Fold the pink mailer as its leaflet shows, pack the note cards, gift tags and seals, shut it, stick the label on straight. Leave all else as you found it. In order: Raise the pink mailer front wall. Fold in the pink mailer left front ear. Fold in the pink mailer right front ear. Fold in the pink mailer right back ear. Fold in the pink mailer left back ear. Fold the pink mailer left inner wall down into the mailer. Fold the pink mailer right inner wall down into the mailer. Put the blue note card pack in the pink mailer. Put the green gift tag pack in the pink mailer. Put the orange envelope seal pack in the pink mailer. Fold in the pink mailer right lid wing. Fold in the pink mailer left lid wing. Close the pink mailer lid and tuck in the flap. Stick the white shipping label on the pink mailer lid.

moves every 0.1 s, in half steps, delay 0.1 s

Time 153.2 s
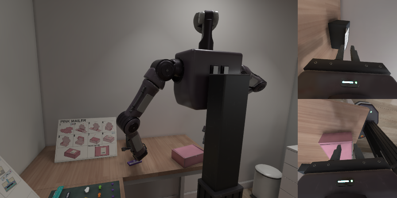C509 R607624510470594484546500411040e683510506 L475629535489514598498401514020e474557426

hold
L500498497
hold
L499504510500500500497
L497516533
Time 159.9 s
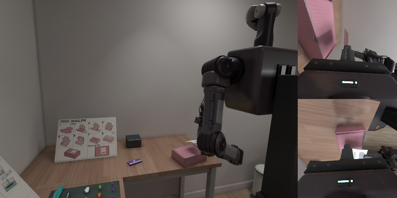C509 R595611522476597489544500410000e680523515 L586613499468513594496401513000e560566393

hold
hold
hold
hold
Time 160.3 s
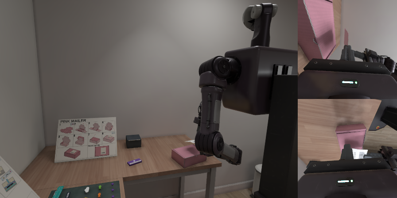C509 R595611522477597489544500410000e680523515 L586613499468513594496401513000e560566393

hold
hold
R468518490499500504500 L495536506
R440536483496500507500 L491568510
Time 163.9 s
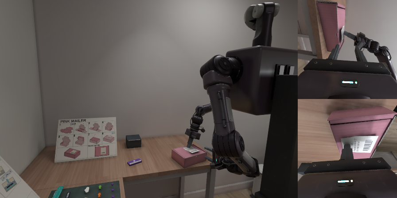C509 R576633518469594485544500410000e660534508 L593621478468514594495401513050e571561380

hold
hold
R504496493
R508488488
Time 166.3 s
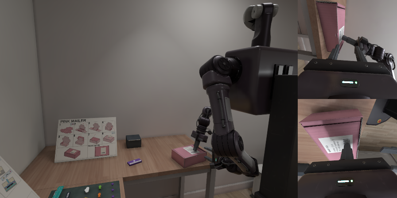C509 R584632502470594485544500410000e673537508 L593621478468514594495401513050e571561380

R500514500
hold
hold
R506470508500500500540
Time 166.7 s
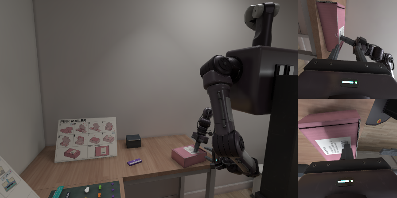C509 R584634502470594485544500410000e673538507 L593621478468514594495401513050e571561380

R516438518501500499540
R537436534503500497540
R558454547504500496540
R565464553503500494540e543462518
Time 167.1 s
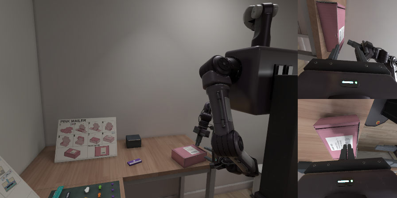C509 R590623508471595486544500410009e679533510 L592621478468514594495401513050e571561380

R564466555503500494540
R564466555503500494529
R558468550503500494500
R535480529
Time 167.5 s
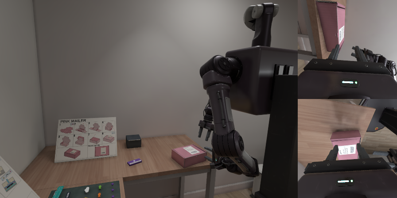C509 R605615521475596488544500410060e689525513 L593621478468514594495401513050e571561380

R512494508
hold
R497500497501500499500
hold
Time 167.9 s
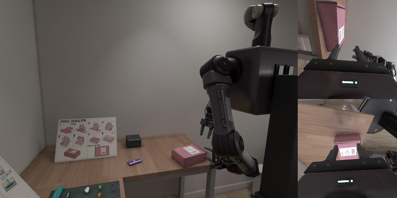C509 R608614523476596489544500410060e692523514 L593621478468514594495401513050e571561380

hold
hold
R500498497
hold
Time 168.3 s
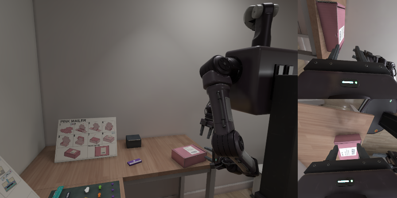C509 R608614523477597489544500410060e691523514 L593621478468514594495401513050e571561380

hold
hold
hold
hold
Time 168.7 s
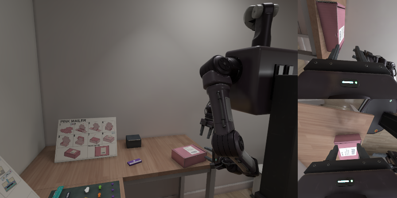C509 R608614523477597489544500410060e691523514 L593621478468514594495401513050e571561380

done
